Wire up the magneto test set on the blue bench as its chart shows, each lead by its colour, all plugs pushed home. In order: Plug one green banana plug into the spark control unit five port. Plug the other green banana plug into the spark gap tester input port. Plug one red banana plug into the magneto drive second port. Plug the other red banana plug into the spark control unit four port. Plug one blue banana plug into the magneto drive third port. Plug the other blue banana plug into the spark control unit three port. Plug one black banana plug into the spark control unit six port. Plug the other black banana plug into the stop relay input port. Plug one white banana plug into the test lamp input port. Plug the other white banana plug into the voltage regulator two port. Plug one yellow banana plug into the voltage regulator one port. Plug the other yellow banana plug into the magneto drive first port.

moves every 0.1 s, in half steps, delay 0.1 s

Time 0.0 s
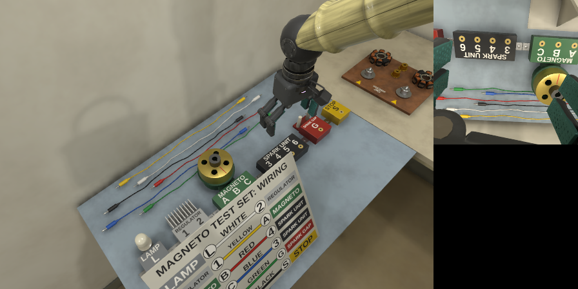C554 R532646373500600500411500455112e589514296

hold
R500496500
R500484500e500484500
R501470498e500468500
R501456498e500458500
R501448498e503456497
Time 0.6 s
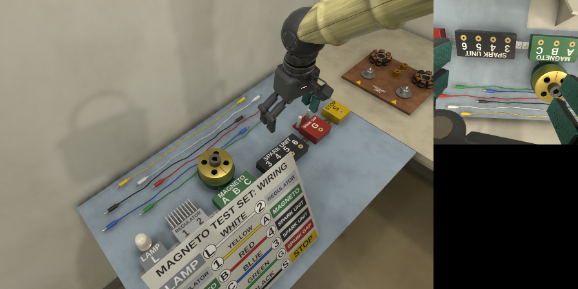C554 R532641373500600500411500455112e589511296

R500448500e503456497
R500456500e500458500
R498458499e498458499
R498458499e498458499
R500458500e500458500
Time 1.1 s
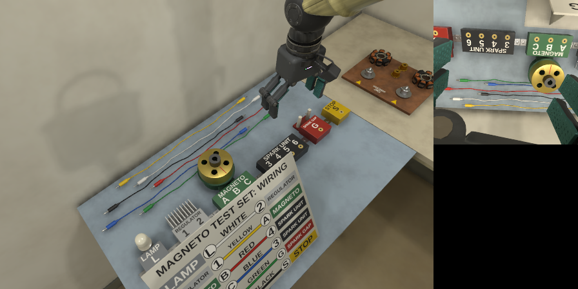C554 R532628373500600500411500455112e590499295

R500460500e499460502
R500460500e499460502
R500460500e499460502
R500466500e499460504
R498480499e495472507
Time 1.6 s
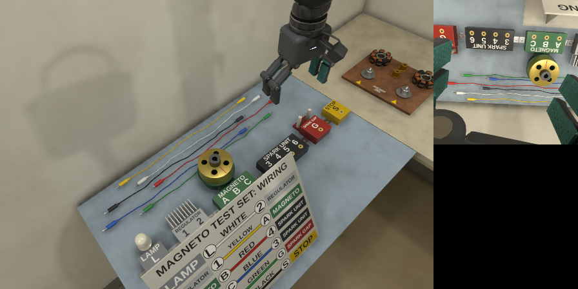C554 R532618373500600500411500455112e590488295

hold
R500500500
hold
hold
hold
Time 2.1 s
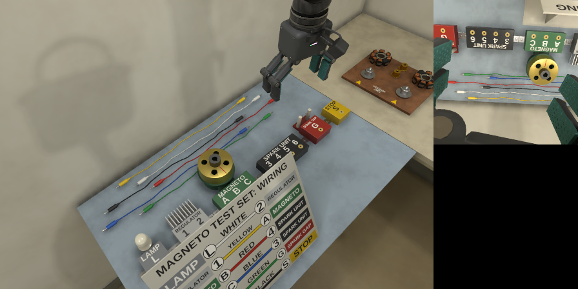C554 R532616373500600500411500455112e589485296

B500500504
B500500515
B500500532
R494500498 B500500548
R493500497 B500500560
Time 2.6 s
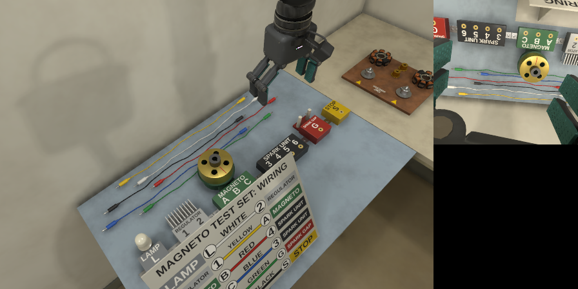C554 R522616370500600500414500449112e585484296

B500500565
B500500564
R501498498 B500500556
B500500543
B500500527
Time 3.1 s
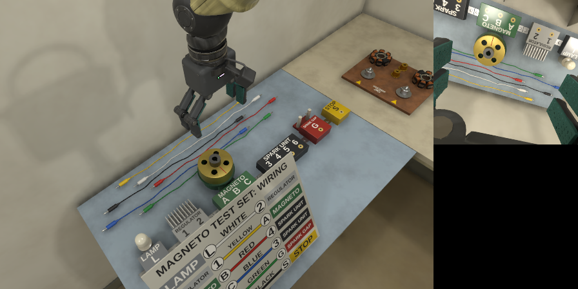C554 R486616352501600500427501431112e564485295

R503500502
R506500502
hold
R500498500
hold
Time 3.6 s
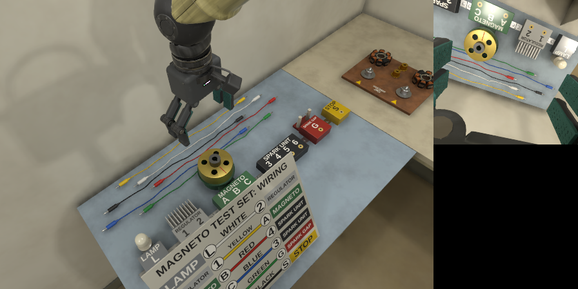C554 R482616350500600500430500429112e560484294

hold
hold
R507506511497498500460
R512516523494496498460
R519526536485486496460
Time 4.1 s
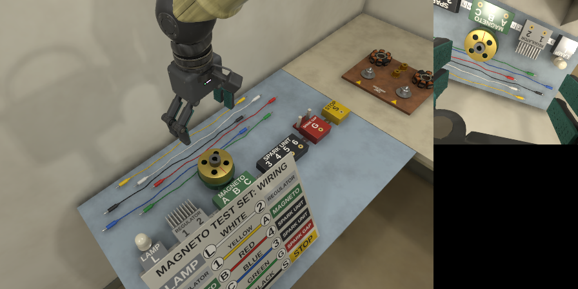C554 R482617351501600499430500428108e560485296

R525532546474476494460
R530536552464468491468
R532538556460462486500
R532538556460456480500
R530538555459452477500
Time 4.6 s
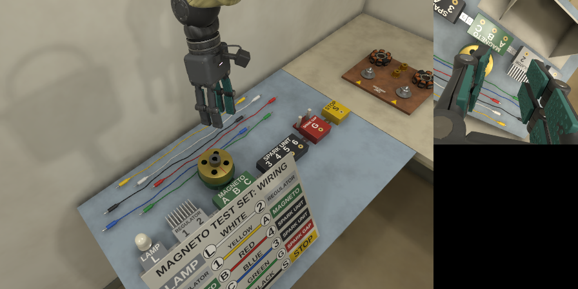C554 R490626364514595473451482415044e565497324

R531538556462450474500
R535540559466450469500
R538542561470446468500
R538546567476442465500
R544552579482436462500
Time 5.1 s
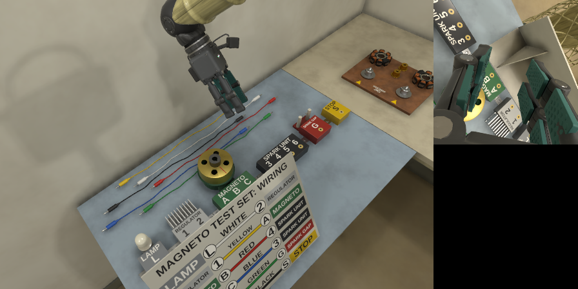C554 R500637381553575459486460409044e553523346

R549558589491432460500
R553564597503432461500
R555566604515434466500
R555566607529442474500e453540488
R554568608540448486500e465530489
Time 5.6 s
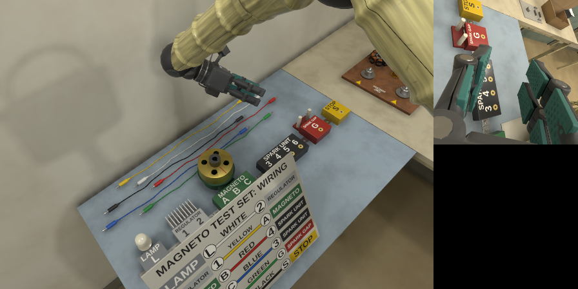C554 R515654407587549500524458412044e535543348

R549576604545454498500e471526492
R547582597547460505500e471534495
R535596577542470511500e470548499
R523606554534476512500e469564503
R512598530524484509500e472568506
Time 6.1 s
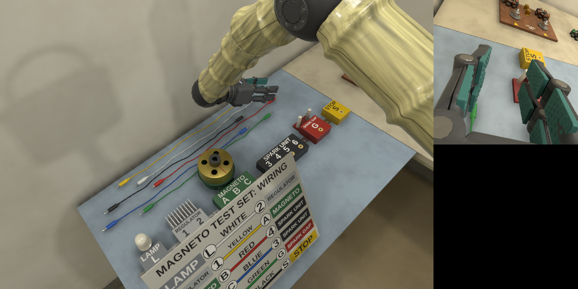C554 R527676431580540545552491415044e527555348

R504584511512490507500
R497556503
R497534497
R497516497
hold
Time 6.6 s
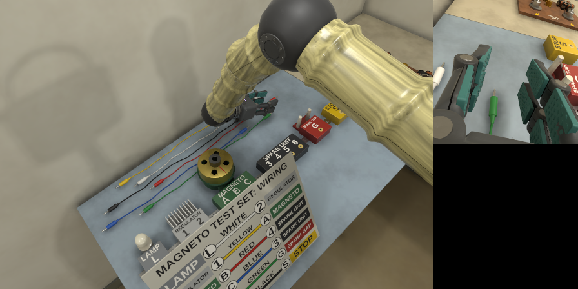C554 R529694434576538553557500418044e522569350

hold
hold
hold
hold
R497498497
hold
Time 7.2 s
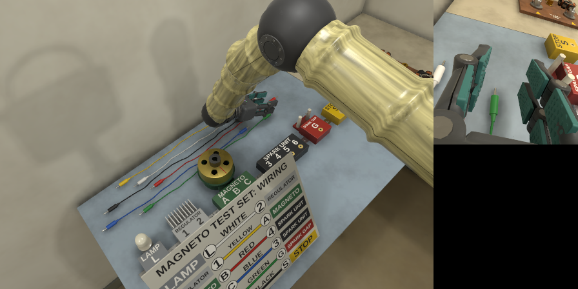C554 R528694434575539553558500418044e522569350

hold
hold
R501506498501500498476
R503514497
R503516497
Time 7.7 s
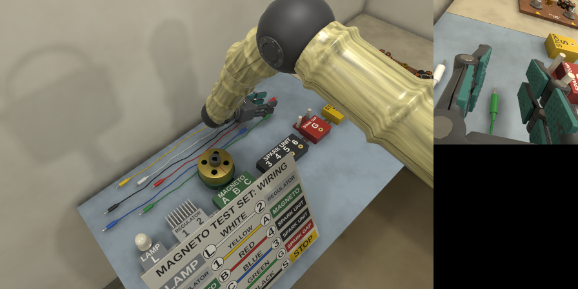C554 R528695434576538553558500418038e522570350

R501518498
R501528498
R501538498
R500538500e501532508
R500534500
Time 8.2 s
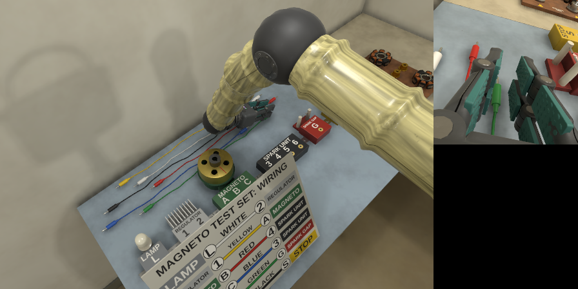C554 R528702433576538553557500418020e520576350

R500528500
R498522499
hold
hold
R500502500499500502480
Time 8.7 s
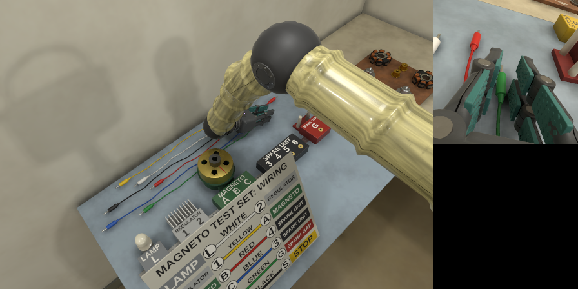C554 R528707433576538553557500418020e520582351

hold
hold
hold
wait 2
R503492500
R504480501
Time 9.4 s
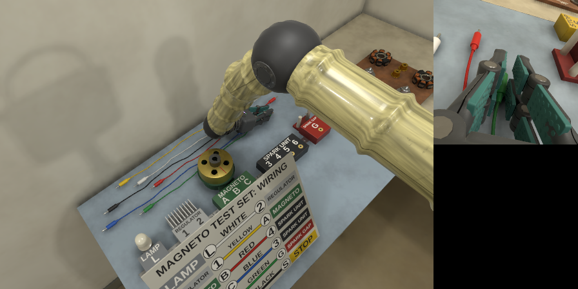C554 R528707433576538553557500418011e520582351

R507458503497498503500
R509444502492498507500
R510438500483496515500e550410517
R511444496472496521500e578396527
R513450490465496528500e603392535
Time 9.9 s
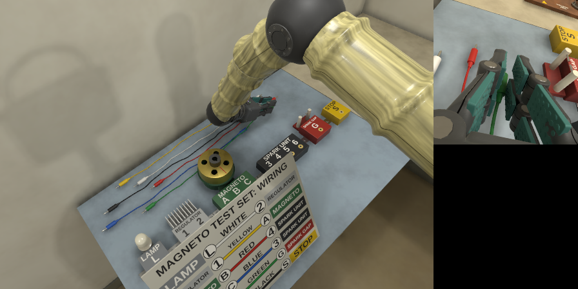C554 R531695434571548551560497420011e526567352

R511456483459494531500e622402540
R510460478458494533500
R510464472458496533500
R510470469459498531500
R511474465461498533500
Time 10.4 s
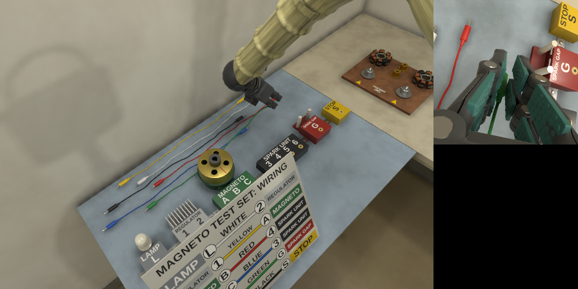C554 R533684428550581531566487426011e557543361

R509480461464496532500e646482536
R508480458466496532500e644498535
R510484456466498532500e638510530
R510486456468498533500e635518524
R510490456471496533500e633528520
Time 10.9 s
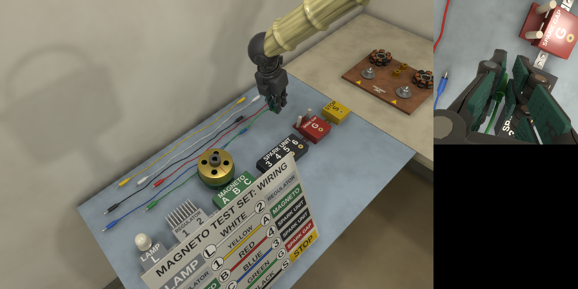C554 R536679418523597504572485432011e593539369

R511490455472496534500
R512492456474496533500
R514492454475494534500
R515496453476494532500
R519500451479494529500
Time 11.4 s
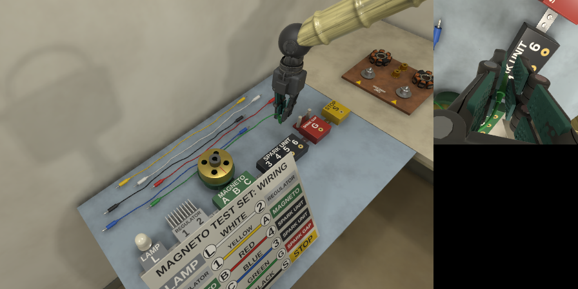C554 R539677406494598482579494439011e627548372

R526508449483494525500
R530514450484494520500
R532520457490496512500
R531524468e546532494
R522520479499500502500e529522496
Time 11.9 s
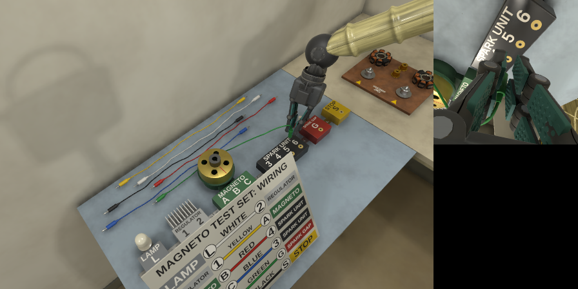C554 R546681394478592469582501442011e651561371

R513512487
hold
R501502498
R500500500
hold
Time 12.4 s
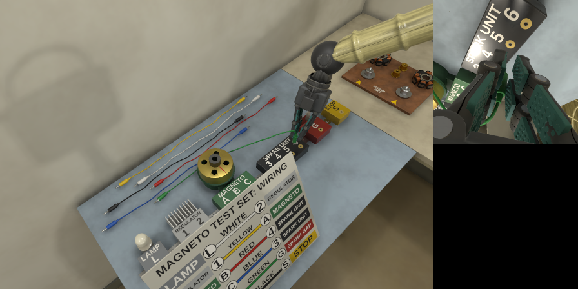C554 R549683392477592469582501442011e655564370

R501502498
R501518498
R503536500
R503542500
R501538498
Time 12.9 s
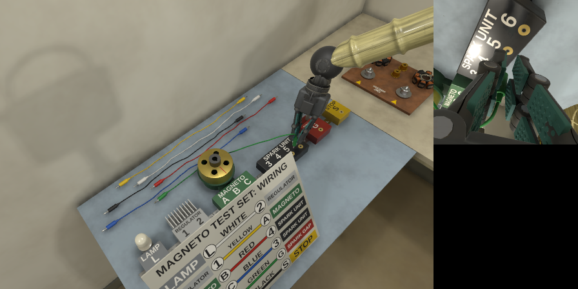C554 R550688392477592468582500443011e653565371

R501530498
R500522500
R498512499
hold
hold
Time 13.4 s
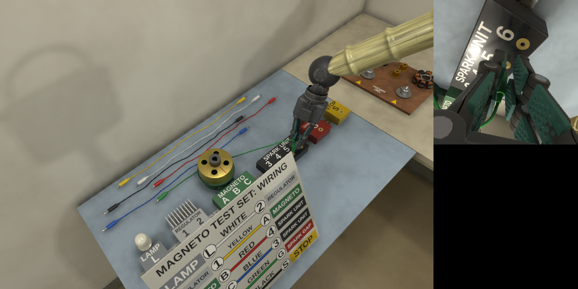C554 R550695392477592469582501442011e651568373

hold
R500506500
R500514500
R498512499
hold
hold
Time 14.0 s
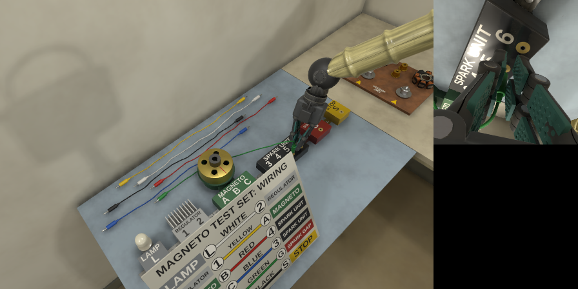C554 R550697392477592468582501443011e650568373

R501508498
R501516498
R500520500
R498520499
R500522497
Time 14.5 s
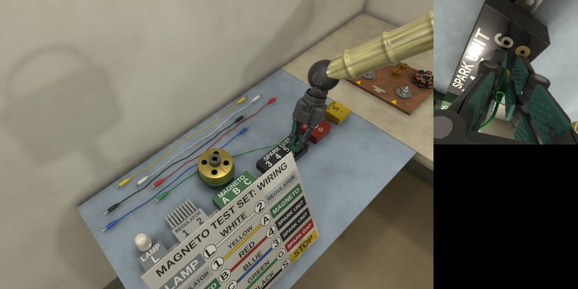C554 R550699392477592468582501443011e649569374

R500524497
hold
hold
R501506498
R501496498
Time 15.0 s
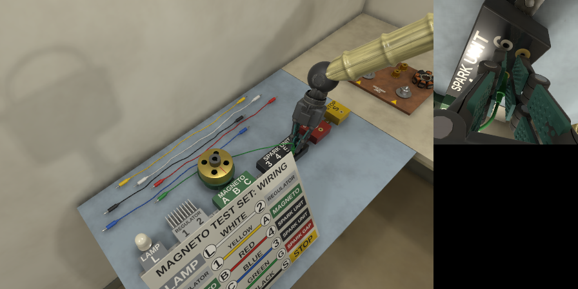C554 R550700392477592468582501442011e649570374

R501494498
hold
R498494499
hold
R500498497
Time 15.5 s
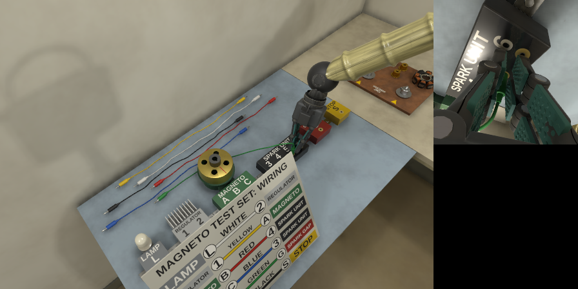C554 R550700392477592469582501442011e648569374

R501498498
hold
hold
R498498499500500500500
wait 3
R501498498500500500511
hold
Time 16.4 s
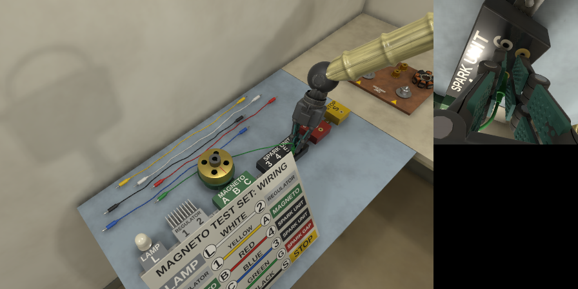C554 R550700392477592469582501442011e648569374

hold
R498500499
R498500499
R502490501
R503478505
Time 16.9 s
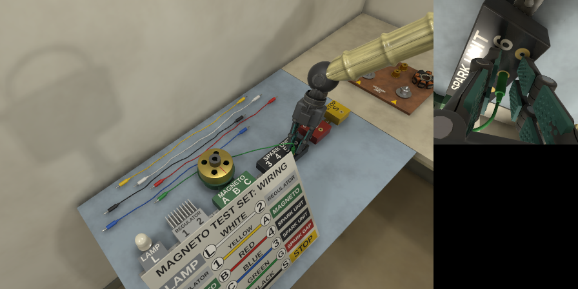C554 R550699392477592469582501442022e649569374

R508456512
R511434519498500499522
R499418520498508496500
R479414514498520493500
R452430499499536489500e469444493
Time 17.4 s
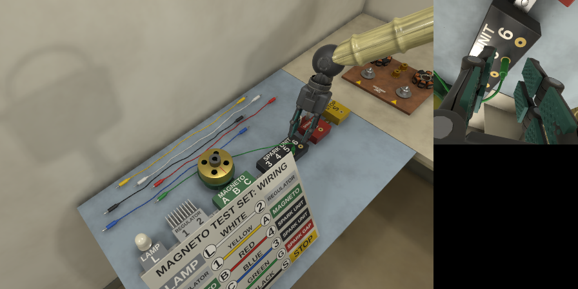C554 R551686396477592469580500440043e654564371

R430458482497550485500
R419480473494558482500
R419492470494560482500
R423498471495560483500
R426498471493560484500
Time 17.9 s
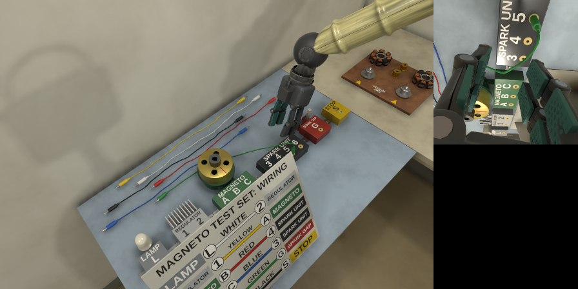C554 R534676392477594476545488411044e635547370

R426498471493558484500
R426498474493556484500
R426498474494554482500
R427498472492554481500
R424498470489556478500
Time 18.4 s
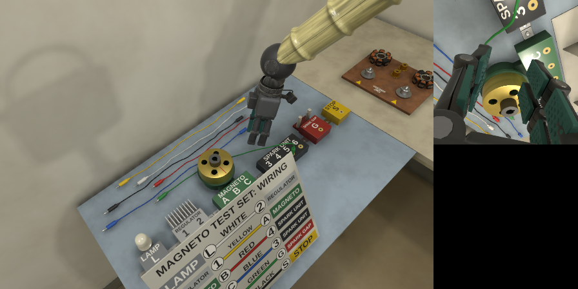C554 R513676385481596481491479403044e602532366

R423498468488556477500e384486468
R420498469485556475500e384496468
R416498468481560472500e381506466
R410498465474562469500
R407498463468564466500
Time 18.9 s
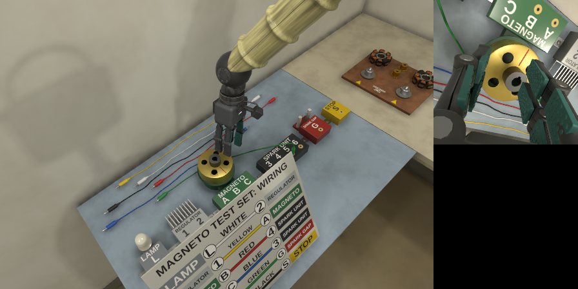C554 R492675377493597476437477426044e568528357

R404496463462566467500
R402498462456566469500
R402498459446566474500
R402498462441568481500
R405508464436568487500
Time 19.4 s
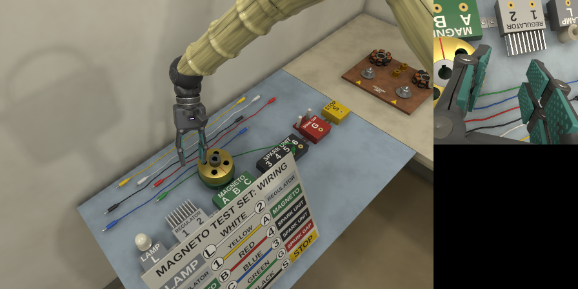C554 R466675366496583444402485485044e545544356

R410524468434568496500
R428550475442562502500
R449572487452552505500
R472578493468536508500
R490570500484520507500
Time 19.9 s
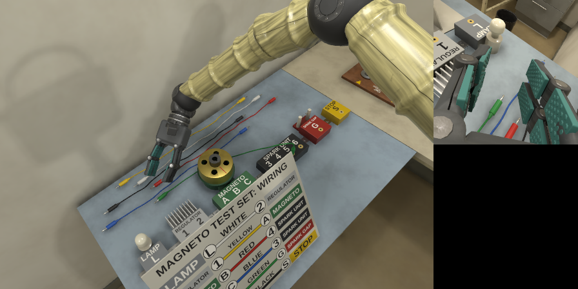C554 R444684358460545420410499544044e546574367

R500552500
R503536500499504502500
R503520500
hold
hold
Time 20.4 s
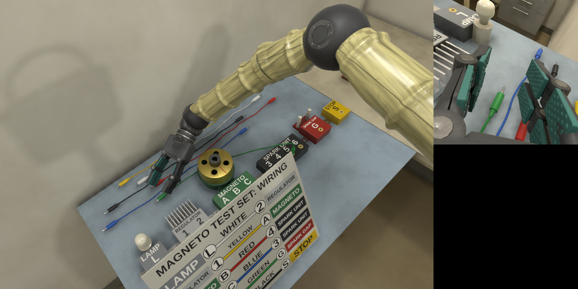C554 R442697358452538421415501552044e547587370

hold
R498500499
hold
R498500499500500500477
R498502499500498500500
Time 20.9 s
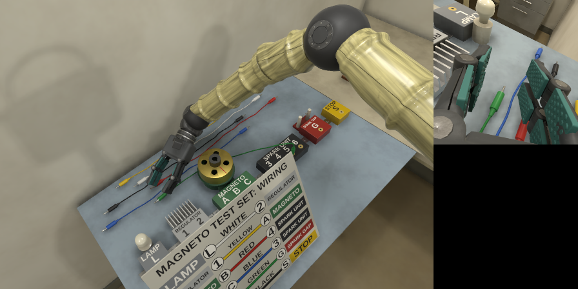C554 R442697358452538421415500552044e547587370

R496502499500496500500
R494504498500494500500
R496508499
R498522499
R500534500
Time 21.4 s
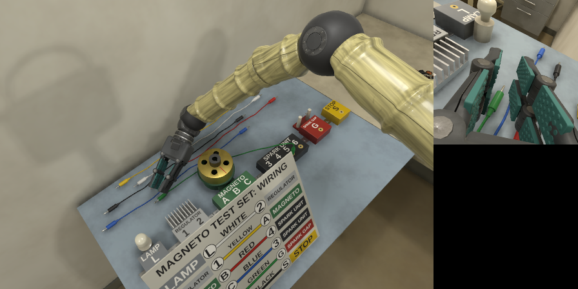C554 R441699358454538420413500550021e545590369

R500538500
R500534500
R498522499
R498512499
hold
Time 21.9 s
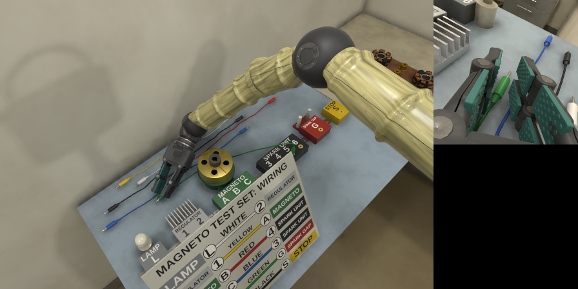C554 R441707358454538420413500550021e543597369

hold
R501500498502500501479
hold
hold
hold
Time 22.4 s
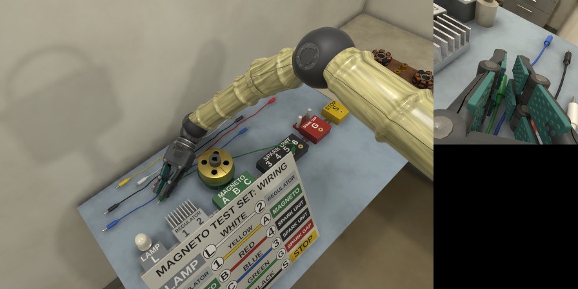C554 R441707358454538420413499550011e543597369

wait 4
R500500500
hold
hold
R497484500
R494462501501498498500
R490434502508494499500
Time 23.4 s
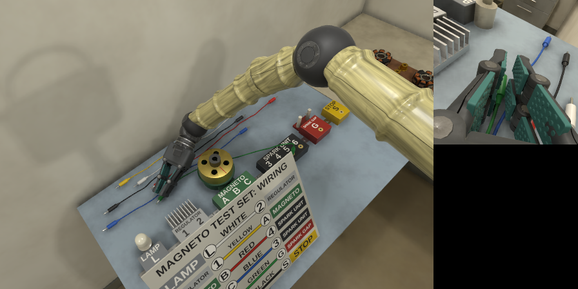C554 R441705358454538420413500550011e543596369

R487414503517490498500
R496400512530482498500
R511402524541474500500
R539420547550470505500
R564444567556466507500
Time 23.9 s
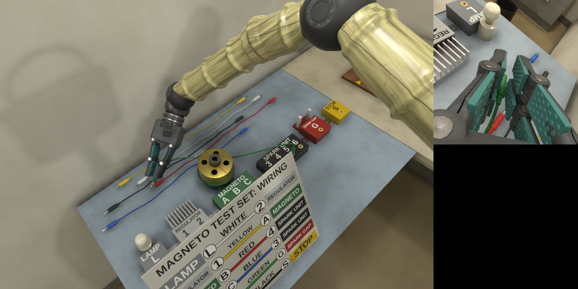C554 R441682363465558426407488534011e542572365

R584466584560464512500
R596482591561460516500
R603488596559458519500
R606488598555458521500
R606488598548454523500
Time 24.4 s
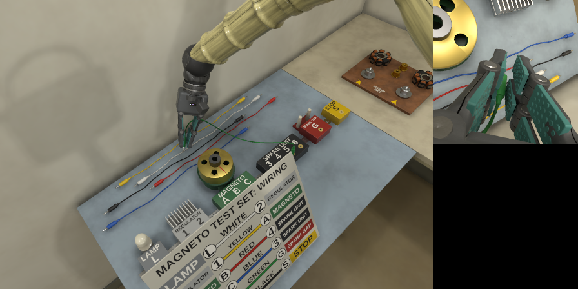C554 R465675386475586456406467489011e554546361

R607488597542450524500
R609490591537446525500
R612490581532442524500e629502535
R619492563529438521500e634508531
R624492547526436519500e638510524
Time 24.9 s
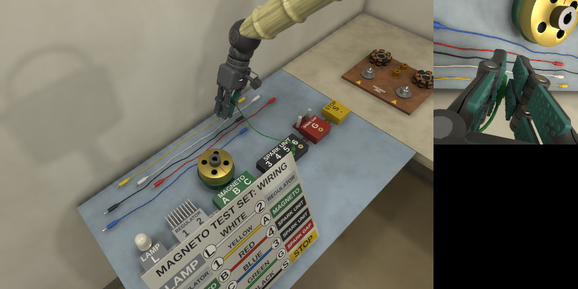C554 R495672410471592474435461435011e583540368

R626494525523432516500
R628496511523426516500
R624496503521424515500
R620498502520426514500
R614498502520426514500
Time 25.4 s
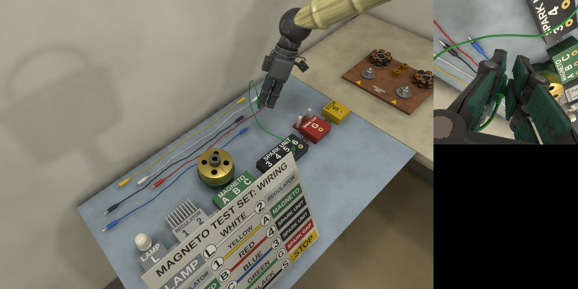C554 R529670415472593476496474404011e621544372

R612500501519424515500
R610506501516426518500
R605516500513430519500
R602530501510440516500
R597542501508450512500e592574482
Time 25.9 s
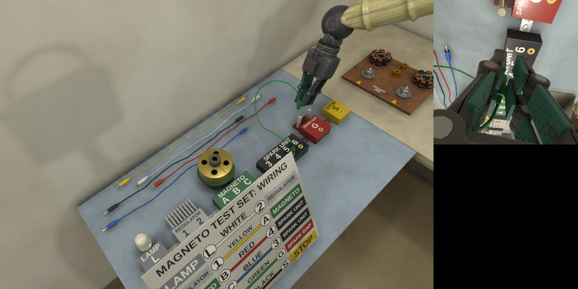C554 R559672415474593473560494420011e654557368

R584548501504466508500e572566484
R570546500502480504500
R548534501
R530522498
R511508496
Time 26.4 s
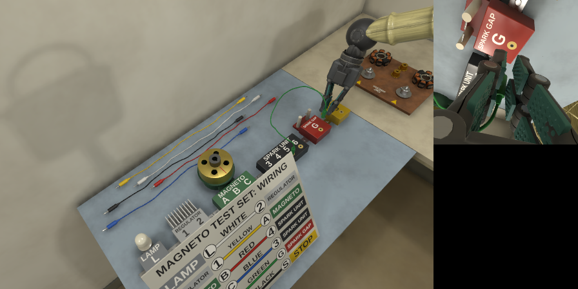C554 R578684416475592470577500436011e672572364

hold
hold
hold
hold
hold
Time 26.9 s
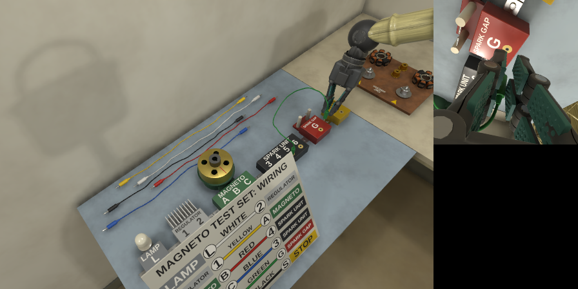C554 R579684416475592470576500436011e672572363

R497498495
R495498493
hold
hold
hold
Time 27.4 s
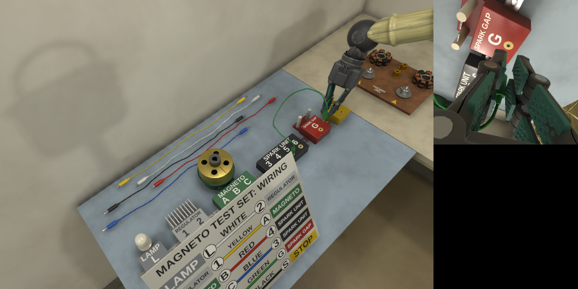C554 R578684415475592470576500436011e672571363

hold
hold
hold
hold
R505520504
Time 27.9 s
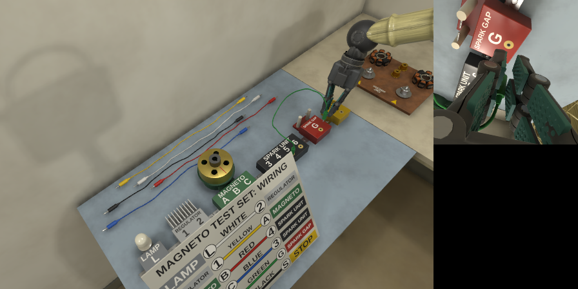C554 R578684415476592470576500436011e672572363

R505536504
R503540503
R500534500502500501500
R500528497
R498522496
